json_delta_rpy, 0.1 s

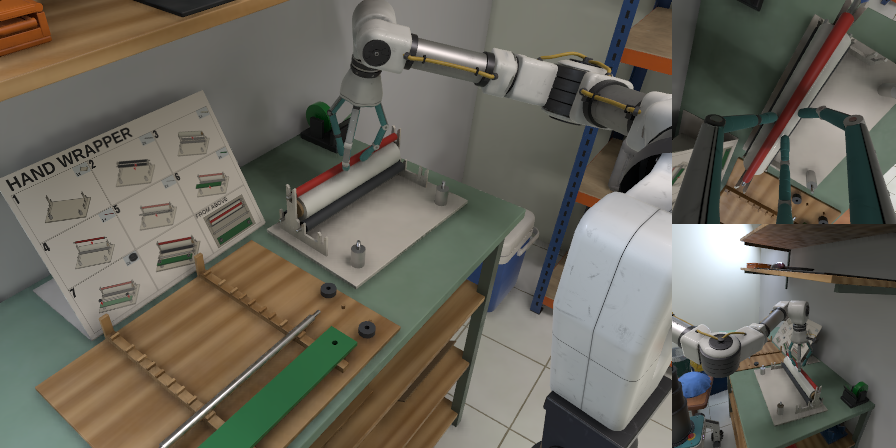R 674 -232 968, 16 3 -99, -98 -7 -16, 40, tips 0 -18 196, 26 16 199, -25 17 200. Base. Camera -79 510 1616, 57 -54 -62, -68 -73 1

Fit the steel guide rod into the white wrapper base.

{"arm": {"position": {"x": -11.5, "y": 15.6, "z": 3.1}, "rotation": {"roll": 0.4, "pitch": -0.6, "yaw": 0.0}, "grip": 0.37, "thumb": {"thumb_x": 0.0, "thumb_y": -1.3, "thumb_z": 0.6}, "index": {"index_x": -0.8, "index_y": -1.0, "index_z": 1.0}, "middle": {"middle_x": 1.1, "middle_y": -1.3, "middle_z": 0.0}}}
